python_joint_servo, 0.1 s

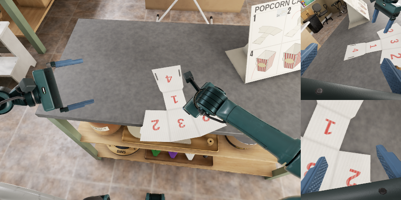R joints -27 117 35 119 -91 59 5, 477 -313 933, 53 1 -85, 60 -71 36, 85. L joints 133 52 -117 117 -27 14 -77, 464 35 1090, 39 -89 -25, -77 -18 -61, 110. Torso joints 243. Base. Camera 121 -170 1556, 50 2 -86, -3 -100 -4
right.servo_j([-0.478, 2.037, 0.603, 2.085, -1.584, 1.036, 0.089])
right.gripper.move(0.085)
left.servo_j([2.324, 0.911, -2.048, 2.038, -0.469, 0.239, -1.348])
left.gripper.move(0.110)
torso.move(0.243)
base.move(0.000, 0.000, 0.000)

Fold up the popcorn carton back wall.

right.servo_j([-0.325, 1.768, 0.527, 2.212, -1.739, 1.062, -0.128])
right.gripper.move(0.082)
left.servo_j([2.326, 0.909, -2.050, 2.037, -0.469, 0.238, -1.347])
